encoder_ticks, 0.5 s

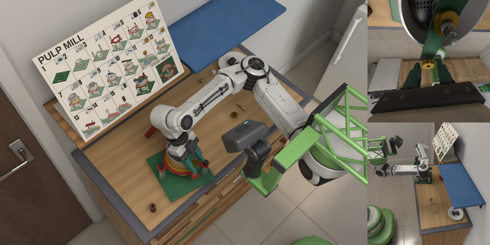R joints 20 91 -82 115 127 -100 -93, 633 218 214, -52 -13 -84, 23 -97 0, 41. Torso joints 401. Base. Camera 259 621 1359, 39 -36 -85, -67 -74 0
2275,3084,1119,3361,3496,907,995,41,401,0,0,2048

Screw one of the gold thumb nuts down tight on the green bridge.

2318,3125,1125,3541,3308,994,1084,41,402,0,0,2048
